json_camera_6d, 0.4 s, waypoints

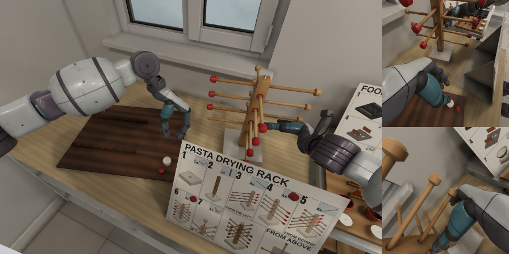R 312 -9 708, -65 -24 73, 75 -4 66, 119, tips 22 -13 152, 30 130 154, 6 130 155. L -63 24 672, -14 95 29, -87 2 -49, 22, tips 22 -37 153, 34 -79 155, 9 -79 154. Base. Head 17 48. Camera 686, 0 -67 -74
{"right": {"position": [0.312, -0.009, 0.708], "rotation": [0.123, -0.971, -0.206, 0.753, -0.044, 0.656], "gripper": 0.119, "thumb": [0.022, -0.013, 0.152], "index": [0.030, 0.130, 0.154], "middle": [0.006, 0.130, 0.155]}, "left": {"position": [-0.063, 0.024, 0.672], "rotation": [0.470, 0.321, -0.822, -0.871, 0.019, -0.491], "gripper": 0.022, "thumb": [0.022, -0.037, 0.153], "index": [0.034, -0.079, 0.155], "middle": [0.009, -0.079, 0.154]}, "base": [0.000, 0.000, 0.000], "head": [0.291, 0.835]}

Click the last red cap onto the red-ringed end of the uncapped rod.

{"right": {"position": [0.311, -0.009, 0.709], "rotation": [0.123, -0.971, -0.204, 0.754, -0.043, 0.656], "gripper": 0.119, "thumb": [0.022, -0.013, 0.152], "index": [0.030, 0.130, 0.154], "middle": [0.006, 0.130, 0.154]}, "left": {"position": [-0.083, 0.067, 0.678], "rotation": [0.053, 0.569, -0.821, -0.983, -0.116, -0.143], "gripper": 0.022, "thumb": [0.022, -0.037, 0.153], "index": [0.034, -0.079, 0.154], "middle": [0.009, -0.079, 0.154]}, "base": [0.000, 0.000, 0.000], "head": [0.290, 0.835]}
